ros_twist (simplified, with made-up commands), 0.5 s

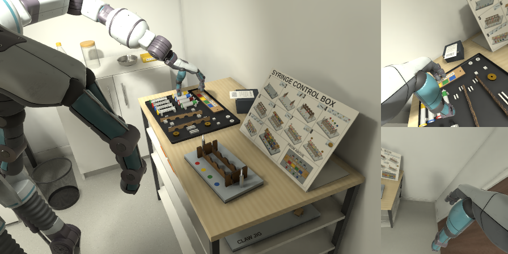R 591 -364 534, 0 0 -100, 100 0 0, 119, tips 21 -14 152, 30 130 154, 6 130 155. L 542 662 121, 1 0 -100, -84 -54 -1, 93, tips 21 -2 153, 34 -115 155, 9 -115 155. Base. Camera 770 -581 729, -16 82 -54, 99 15 -7

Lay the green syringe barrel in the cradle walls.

right_twist: {linear: {x: 0.000, y: 0.000, z: 0.000}, angular: {x: 0.00, y: 0.00, z: 0.00}}
right_gripper: {position: 0.119}
right_thumb: {thumb_x: 0.000, thumb_y: 0.000, thumb_z: 0.000}
right_index: {index_x: 0.000, index_y: 0.000, index_z: 0.000}
right_middle: {middle_x: 0.000, middle_y: 0.000, middle_z: 0.000}
left_twist: {linear: {x: -0.034, y: 0.077, z: -0.060}, angular: {x: -0.01, y: 0.00, z: -0.02}}
left_gripper: {position: 0.093}
left_thumb: {thumb_x: 0.000, thumb_y: 0.000, thumb_z: 0.000}
left_index: {index_x: 0.000, index_y: 0.000, index_z: 0.000}
left_middle: {middle_x: 0.000, middle_y: 0.000, middle_z: 0.000}
cmd_vel: {linear: {x: 0.000, y: 0.000}, angular: {z: 0.000}}
